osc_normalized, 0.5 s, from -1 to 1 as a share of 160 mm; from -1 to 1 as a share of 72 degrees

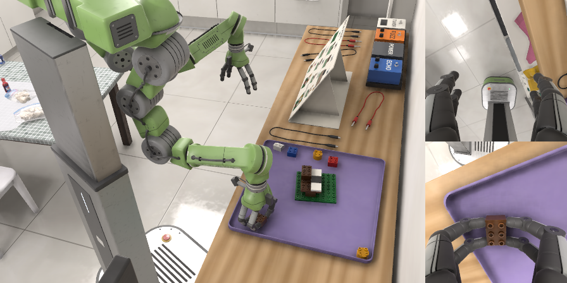R 171 -432 10, 0 0 -100, 99 14 0, 28, tips 18 -22 130, 18 22 129, -18 22 129, -18 -22 129. L 580 51 107, 0 0 -100, 0 -100 0, 126, tips 18 74 147, 18 -74 147, -18 -74 147, -18 74 147. Base. Camera -465 -1054 1068, 48 60 -64, 73 -67 -9

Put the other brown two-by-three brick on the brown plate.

[0.183, -0.027, 0.142, -0.001, 0.003, -0.135, 0.79, 0.000, 0.000, 0.000, 0.000, 0.000, 0.000, 0.000, 0.000, 0.000, 0.000, 0.000, 0.000, 0.000, 0.000, 0.000, 0.000, 0.000, 0.000, -1.00, 0.000, 0.000, 0.000, 0.000, 0.000, 0.000, 0.000, 0.000, 0.000, 0.000, 0.000, 0.000, 0.000, 0.000, 0.000]
